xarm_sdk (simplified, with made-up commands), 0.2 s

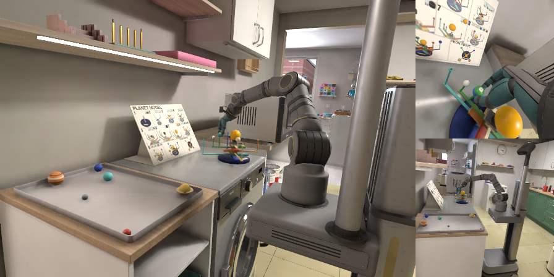R 524 -360 136, 12 13 -98, 71 -70 0, 10, tips 13 23 104, 13 53 105, 6 38 53. Base. Camera -20 796 348, 46 -87 -18, -88 -48 5
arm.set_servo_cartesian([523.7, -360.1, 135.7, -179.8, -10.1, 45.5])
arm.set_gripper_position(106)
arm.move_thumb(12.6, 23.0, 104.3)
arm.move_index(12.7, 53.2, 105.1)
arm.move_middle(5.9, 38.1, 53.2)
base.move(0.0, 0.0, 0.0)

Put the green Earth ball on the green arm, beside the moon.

arm.set_servo_cartesian([524.0, -360.2, 130.0, -179.9, -10.1, 45.5])
arm.set_gripper_position(0)
arm.move_thumb(13.1, 32.7, 102.1)
arm.move_index(14.1, 44.4, 103.2)
base.move(0.0, -0.2, 0.0)
